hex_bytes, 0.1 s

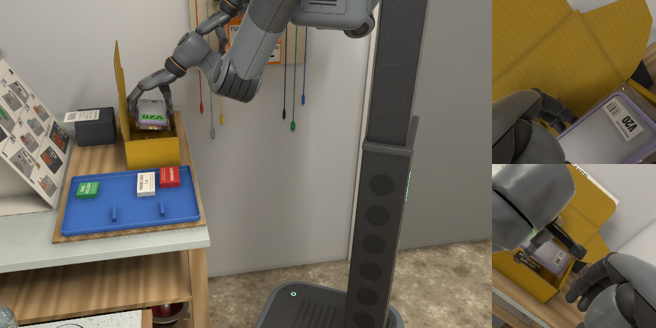R -109 449 1522, 0 100 0, -98 0 -19, 36, tips 16 21 124, 26 73 125, 6 73 124, -15 73 121. L -274 563 1379, -11 99 -2, 98 12 19, 85, tips 16 5 124, 28 -96 125, 6 -97 125, -17 -97 121. Base. Camera 1490, 0 47 88, 100 1 0

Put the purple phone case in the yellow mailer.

800800800800800800A118008008008008008008008008008008008007FF7F684A7F28047FF443809812803800800800800800800800800800800800800
